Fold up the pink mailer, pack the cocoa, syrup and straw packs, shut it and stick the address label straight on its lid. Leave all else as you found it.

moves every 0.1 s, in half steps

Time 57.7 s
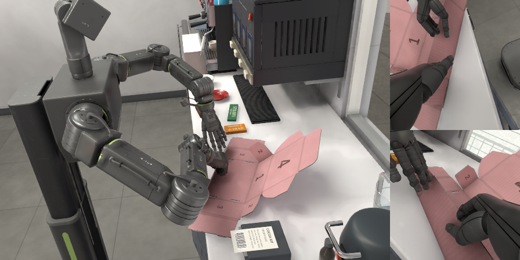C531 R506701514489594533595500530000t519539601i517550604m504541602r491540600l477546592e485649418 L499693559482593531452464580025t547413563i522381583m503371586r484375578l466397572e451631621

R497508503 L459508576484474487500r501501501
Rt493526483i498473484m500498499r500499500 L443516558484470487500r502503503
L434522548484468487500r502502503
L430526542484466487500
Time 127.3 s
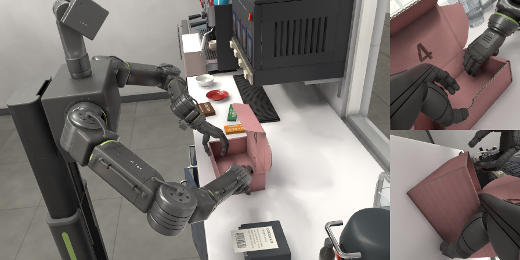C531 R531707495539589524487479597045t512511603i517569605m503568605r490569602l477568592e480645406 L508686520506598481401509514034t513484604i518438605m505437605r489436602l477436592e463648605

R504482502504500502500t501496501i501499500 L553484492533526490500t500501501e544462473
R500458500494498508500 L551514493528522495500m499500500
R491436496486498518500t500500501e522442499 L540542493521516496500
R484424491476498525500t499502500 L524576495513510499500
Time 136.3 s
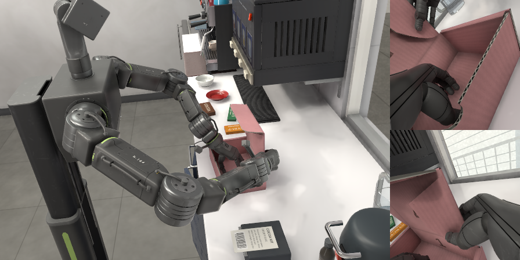C531 R544681503474549584596501529012t511528604i518552605m503553605r490550603l477549592e483640408 L520707518503600499405503530035t513484604i518437605m504437605r489436602l477434592e470651596

Rt502500500
hold
hold
Rt501501500
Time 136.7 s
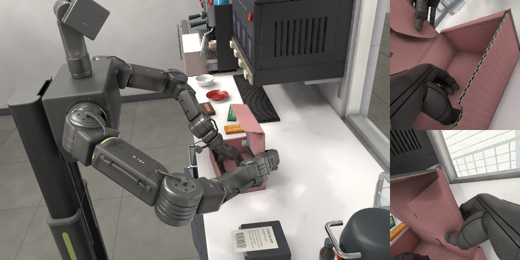C531 R544681503474549584596501529013t512527604i518553605m503553605r490550603l477549592e483640408 L520707518503600499405503530035t513484604i518437605m504437605r489436602l477434592e470651596

hold
R499500497498496499500t501500500i500501500m500501500r500501500l500503500
R498500495497494497500t501498500i500502500m500502500r500503500l500506500
R498502490495492496500t501492500i500507500m500507500r500510500l500508500
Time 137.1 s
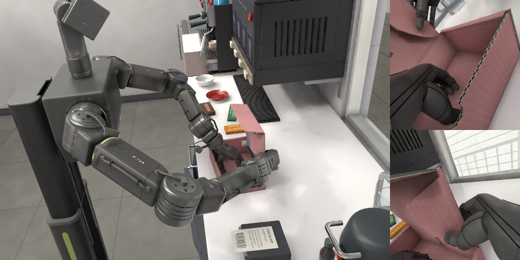C531 R544681502473550582595500531017t512525605i518555605m503554605r490553603l477553592e483640408 L520707518503600499405504530035t513484604i518437605m504437605r489436602l477434592e470651596

R499500487493490495500t500497500i500502500m500502500r500505499
R502500475491486496500t500493500i500506500m500506500r500508499l500508500
R506498461485482494500t500490499i500508500m500508500r500508500l500511500
R509498439481478490500t500490499
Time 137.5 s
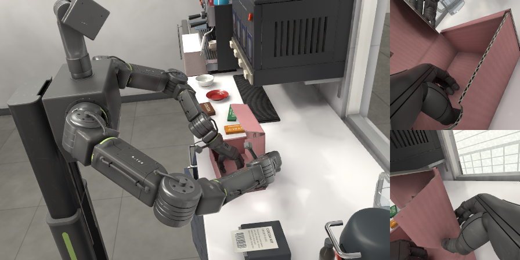C531 R544681497468556576592499540036t512515604i518563605m503563605r490563602l477565592e483640407 L520707518503600499405504530035t513484604i518437605m504437605r489436602l477434592e470651596

R503496425476476485500t500495500 L496512500
R472496432473476482500t500500501e480462461 L493474501499496497500
R435496448471478477500 L488430502498496495500
R405492462470482474500t500502500 L487390505497494492500t500501500
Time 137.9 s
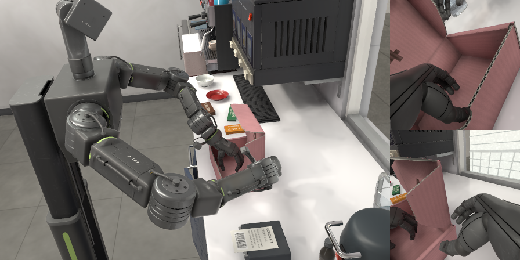C531 R539682485466572561585496552040t512512605i518565605m503566605r490565602l477568592e479634401 L519701518505600498404505528036t517485605i518437605m504437605r489436602l477434592e470649597

R390490468469484471500 L477378512499496493500t496500499e507446525
R390492477469484470500 L459402530497500492500
R397496491470486472500 L441432553498506490500
R414500522470492472500 L430462577495510491500
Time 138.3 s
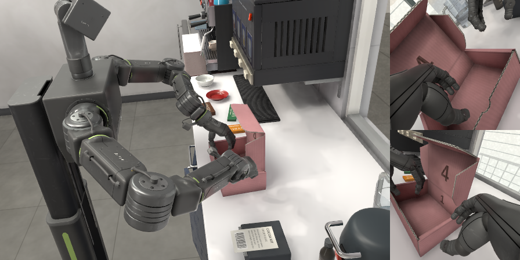C531 R521681480476587543579492560039t512513604i518565605m503566605r490565602l477568592e471624391 L512684524510599497405511529036t513485604i518437605m504437605r489436602l477434592e467642604

R430502553470500472500 L432476595490512493500t499500500
R445502579470506472500 L446488612485512500500
R456502592471510470500t500502500i500498500m500498500r500498500l500499500 L464494621481510505500t499503500i500497500m500496500r500497500l500497500
R475502600473512471500t500506499i500497500l500498500e578532583 L482498619476506511500t500507500i500493500m500493500r500493500l500493500
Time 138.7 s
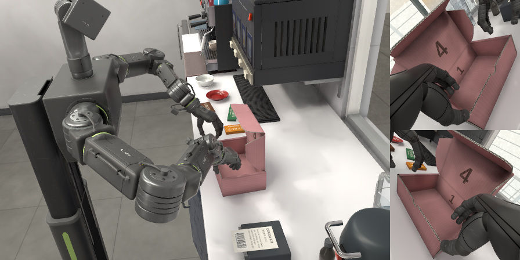C531 R512682493493596525580490559038t513514604i518565605m503565605r490564602l477567592e476624395 L503682543510599487407514534039t513486604i518435605m504435605r489435602l477433592e447636623

R490504605474512474500t500502500i500498500l500500499e588528609 L499498610471502518500
R510506611474512480500t500507499i500497500m500498499l500499500e593516635 L512496599469496522500
R526514613475510487500t500498500i500500501m500499500l500499500e583510646 L522494592468492525500
R532534598480508491500 L528496583468490525500
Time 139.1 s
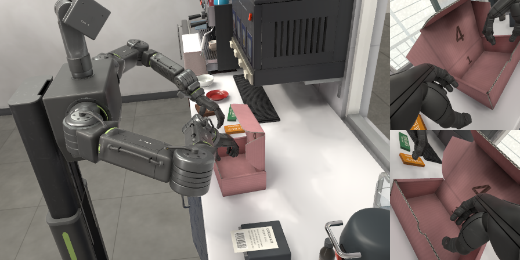C531 R515684512505599510583491555032t513518604i518563606m503563605r490564602l477566592e492628417 L505682560497595468405507530049t513492604i518430605m504430605r489429602l477427592e430627630

R531560576484506497500i500501500 L537496577468490523500
R522590544489504500500 L557496561470492520500
R517606520492502503500e503554549 L576496547472494514500
R511596505e496548529 L599498533475496509500e570520478
